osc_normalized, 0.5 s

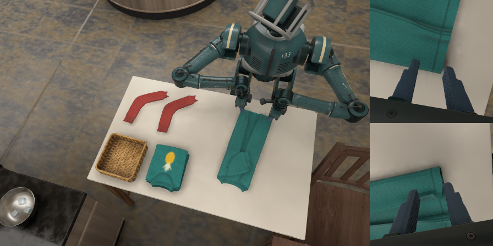R 284 -79 59, 2 16 -99, -99 11 0, 34. L 302 69 53, -1 -14 -99, -99 12 0, 34. Base. Camera 1095 -58 1407, -42 -20 -88, -28 96 -8

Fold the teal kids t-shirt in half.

[-0.005, 0.006, -0.042, -0.008, 0.006, 0.003, 0.37, -0.002, -0.005, -0.032, 0.004, 0.002, 0.019, 0.39, 0.000, 0.000, 0.000]
